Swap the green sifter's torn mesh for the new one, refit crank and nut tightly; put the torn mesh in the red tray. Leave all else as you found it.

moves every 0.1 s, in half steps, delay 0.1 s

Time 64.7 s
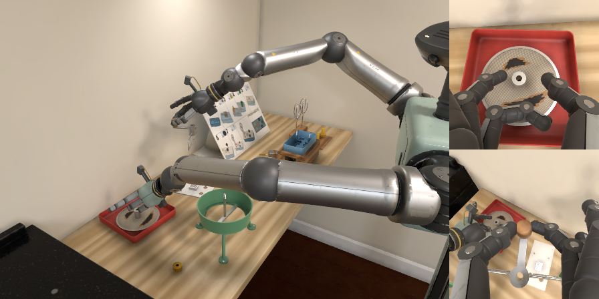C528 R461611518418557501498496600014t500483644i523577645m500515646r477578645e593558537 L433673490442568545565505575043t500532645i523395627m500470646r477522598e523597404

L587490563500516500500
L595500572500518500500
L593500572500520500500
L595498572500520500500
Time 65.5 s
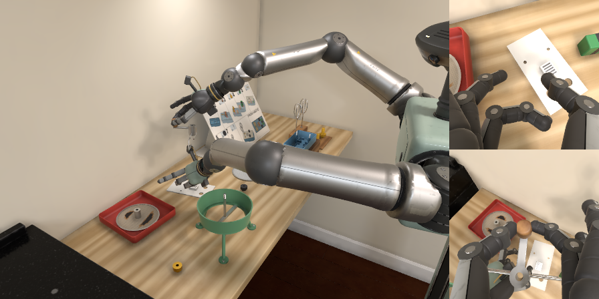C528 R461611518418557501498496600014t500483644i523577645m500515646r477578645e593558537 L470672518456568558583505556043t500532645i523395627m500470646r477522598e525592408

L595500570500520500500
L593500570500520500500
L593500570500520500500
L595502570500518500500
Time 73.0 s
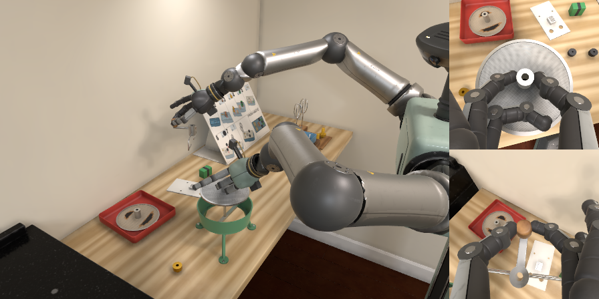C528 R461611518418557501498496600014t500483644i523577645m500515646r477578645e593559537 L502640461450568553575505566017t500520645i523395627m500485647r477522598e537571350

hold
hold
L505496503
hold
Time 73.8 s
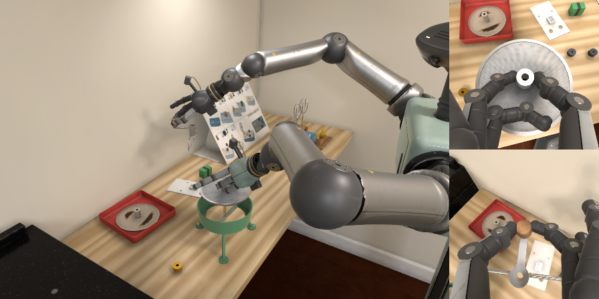C528 R461611518418557501498496600014t500483644i523577645m500515646r477578645e593559537 L502639461449568553575505566017t500520645i523395627m500485647r477522598e537571350

L503508504
L502510502
L504510501
L504508499
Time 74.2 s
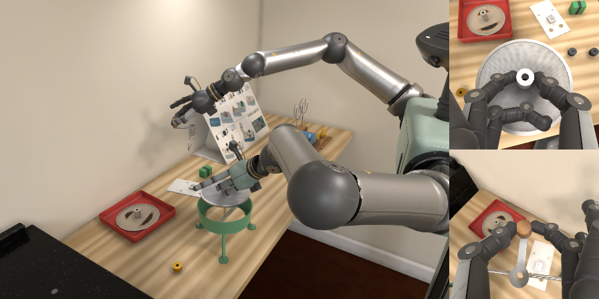C528 R461611518418557501498496600014t500483644i523577645m500515646r477578645e593559537 L502642462450568553575505566017t500520645i523395627m500485647r477522598e536572351

L504506499
L502508500
L502506502
L502502502
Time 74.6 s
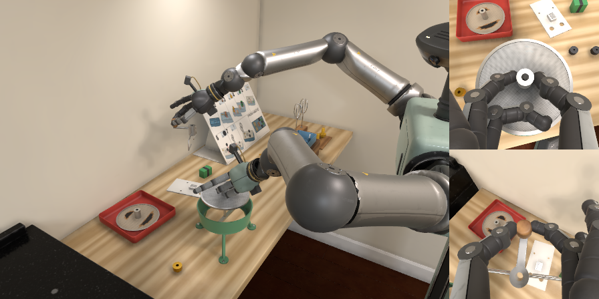C528 R461611518418557501498496600014t500483644i523577645m500515646r477578645e593559537 L502644462450568553575505566017t500520645i523395627m500485647r477522598e536573351

hold
hold
L504516499
L504536499
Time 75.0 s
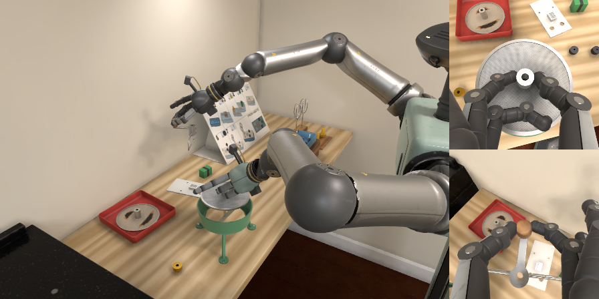C528 R461611518418557501498496600014t500483644i523577645m500515646r477578645e593559537 L502644462449568553575505566017t500520645i523395627m500485647r477522598e536573351

L502548500
L502552502e487526506
L504552499e487524510
L504548499
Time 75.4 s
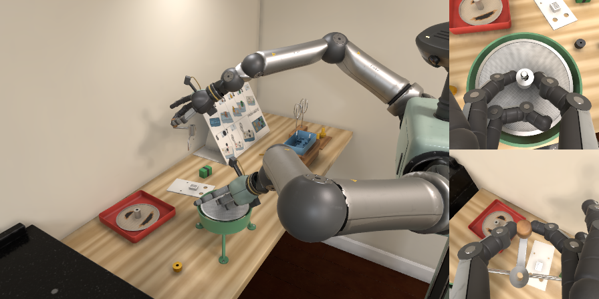C528 R460611518418557501498496600014t500483644i523577645m500515646r477578645e593559537 L502656462450568553575505566017t500519645i523395627m500485647r477522598e534578352

L504536499
L502526500
L502512502
hold
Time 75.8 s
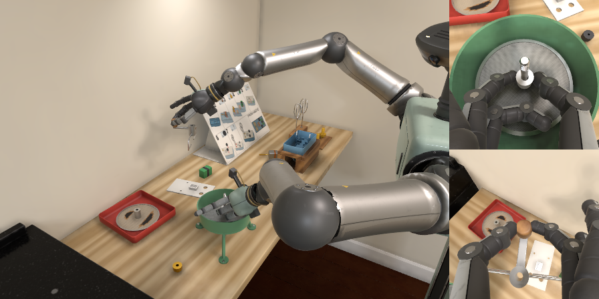C528 R460611518418557501498496600014t500483644i523577645m500515646r477578645e593559537 L502663462450568553575505566017t500519645i523395627m500485647r477522598e532583353

L504498501
hold
Lt500510500m500491500
Lt500514499m500493499
Lt500513499
Lt500513499m500492500
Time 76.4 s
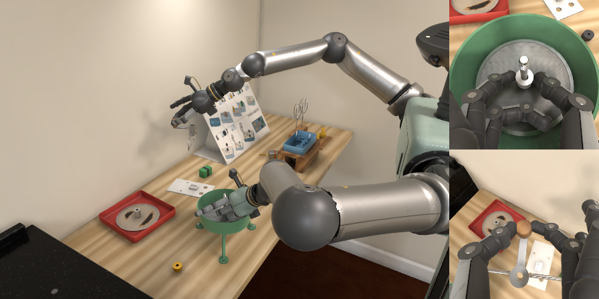C528 R461611518418557501498496600014t500483644i523577645m500515646r477578645e593559537 L502663462450568553575505566026t500524645i523395627m500480646r477522598e532583353

Lt500505500m500491500
Lt500501500
Lt500498500m500496500
Lt500497500
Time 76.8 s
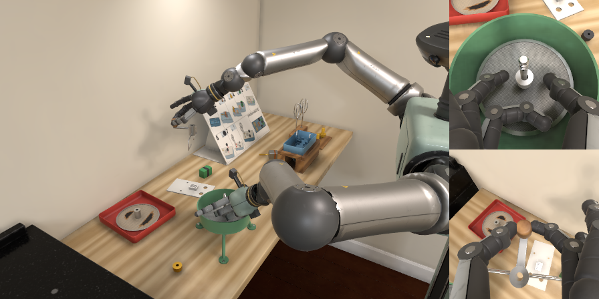C528 R461611518418557501498496600014t500483644i523577645m500515646r477578645e593559537 L502663462450568553575505566045t500534645i523395627m500472646r477522598e532583353

hold
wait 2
L502476500
L502450500
L502426500
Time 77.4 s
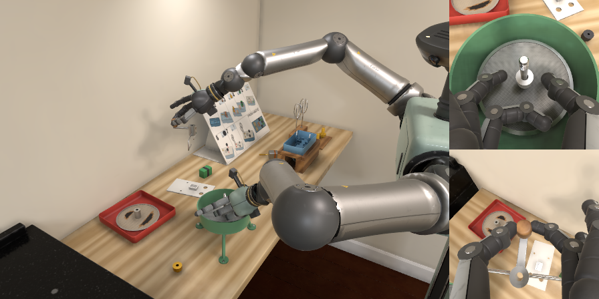C528 R460611518418557501498496600014t500483644i523577645m500515646r477578645e593559537 L502662462450568553575505566043t500531645i523395627m500471646r477522598e532583353

R506498499500498500500 L502414498500496498500e516452499
R512502486500494500500 L488418488503480483500e517446505
R519506468500490500500 L474436476505460469500
R526510449500486500500 L462466466507444458500
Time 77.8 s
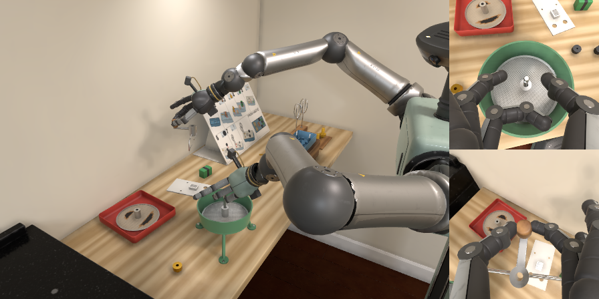C528 R461612517418557499496496600014t500483644i523577645m500515646r477578645e593559537 L501645460450570551571500570043t500531645i523395627m500471646r477522598e536573351

R532514436500482500500 L455496461508434452500
R537516427500480500500 L452522457508430452500
R540516421498476500500 L452536457507426454500
R541516418498476500500 L452544457507424458500e481508542
